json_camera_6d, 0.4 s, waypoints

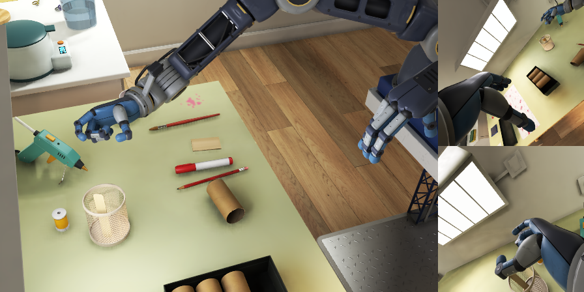R -218 -11 945, -2 73 -68, -100 -2 0, 35, tips 12 7 93, 13 72 94, 5 36 62, -8 33 55. L 240 -11 684, -2 75 66, 95 -20 25, 81, tips 13 10 103, 18 -89 104, 3 -89 105, -11 -90 102. Camera 828, 2 -75 -66
{"right": {"position": [-0.218, -0.011, 0.945], "rotation": [0.012, -0.684, -0.729, -1.000, -0.020, 0.003], "gripper": 0.035, "thumb": [0.012, 0.007, 0.093], "index": [0.013, 0.072, 0.094], "middle": [0.005, 0.036, 0.062], "ring": [-0.008, 0.033, 0.055]}, "left": {"position": [0.240, -0.011, 0.684], "rotation": [-0.326, -0.627, 0.708, 0.945, -0.204, 0.255], "gripper": 0.081, "thumb": [0.013, 0.010, 0.103], "index": [0.018, -0.089, 0.104], "middle": [0.003, -0.089, 0.105], "ring": [-0.011, -0.090, 0.102]}}

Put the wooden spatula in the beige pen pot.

{"done": true}
